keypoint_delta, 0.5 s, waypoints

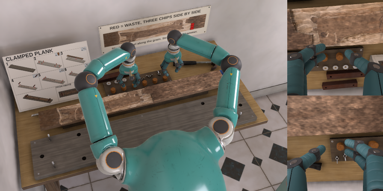R 154 1280 1238, 1 100 0, -96 1 -30, 39, tips 0 -29 145, 12 28 147, -12 28 147. L -70 1274 1139, -1 100 -1, -98 -1 -18, 40, tips 0 29 145, 12 -28 147, -12 -28 147. Base. Camera 1376, 0 77 64, 100 0 0

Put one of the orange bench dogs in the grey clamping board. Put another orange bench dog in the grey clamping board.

R473521538504500502495501500t500500500i500501500m500501500 L518536576498500493504500509t500500500i500499500m500499500
